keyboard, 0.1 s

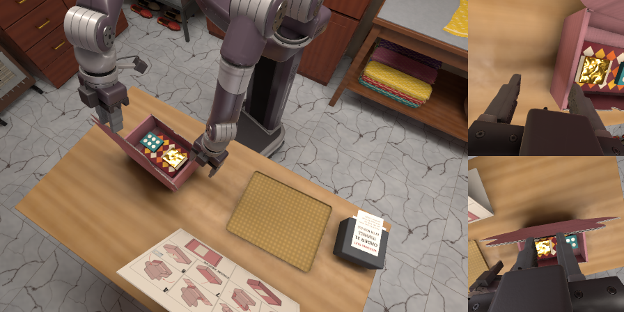R -289 536 333, -19 95 -25, -79 1 61, 29. L -88 760 316, -29 95 -4, -77 -21 61, 70. Base. Camera 1656, 1 91 42, 100 -1 0

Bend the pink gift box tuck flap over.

R> a2 f4 L> f4 s1
